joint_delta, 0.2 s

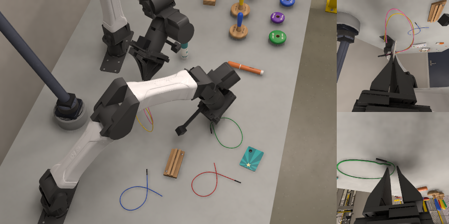R joints 43 49 61 46 84 -14, 440 70 14, 22 36 -91, -86 52 -1, 18. L joints 35 -4 100 71 42 -84, 245 50 188, -30 -70 -65, 85 -51 15, 2. Camera 544 -771 1278, -16 55 -82, 97 23 -4

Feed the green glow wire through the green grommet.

R500503495505500500499 L500500500500500500498
